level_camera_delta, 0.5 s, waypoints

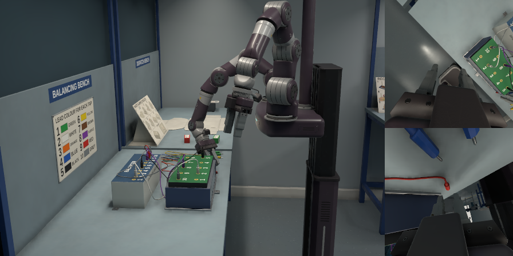R 92 648 1889, 38 71 -60, 85 0 53, 23. L 132 357 1374, -23 97 -11, -48 -1 88, 50. Base. Camera 696, 0 24 97, 100 2 0

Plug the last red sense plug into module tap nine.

R499528501480503487500 L500500500500500500500 B500500500
